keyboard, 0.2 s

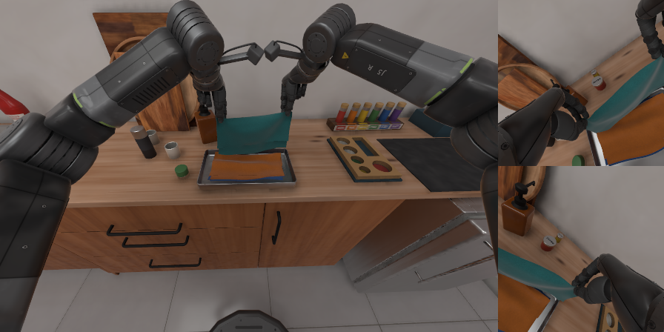R 119 228 498, 0 100 0, -14 0 99, 0, tips 15 40 125, 25 49 125, 8 53 126, -10 43 56, -22 42 51. L -83 227 447, 0 100 1, 11 1 -99, 0, tips 16 -43 122, 24 -55 125, 6 -54 123, -10 -43 56, -22 -42 51. Base. Head 0 36. Camera 414, 0 68 73, 100 0 0

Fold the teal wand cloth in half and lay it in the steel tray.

R> a2 s12 e1 L> a3 f1 s7 e1
